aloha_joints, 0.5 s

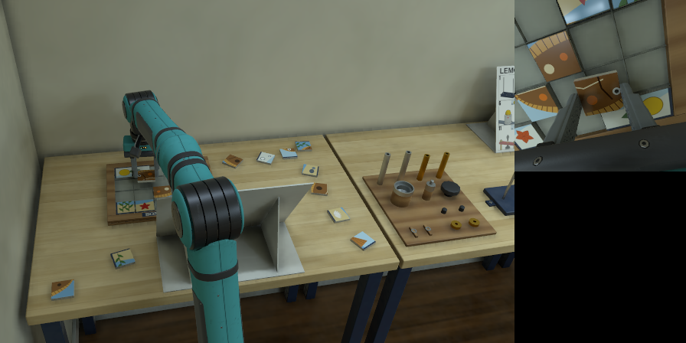R joints -20 13 91 0 77 15, 737 249 50, 0 -1 -100, -10 99 -1, 50. Base. Camera -489 56 1010, 79 -9 -61, -6 -100 7
[-0.355, 0.220, 1.584, -0.006, 1.337, 0.256, 0.45, 0.000, 0.000, 0.000]

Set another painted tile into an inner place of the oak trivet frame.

[-0.369, 0.226, 1.595, 0.001, 1.317, 0.198, 0.36, 0.000, 0.000, 0.000]
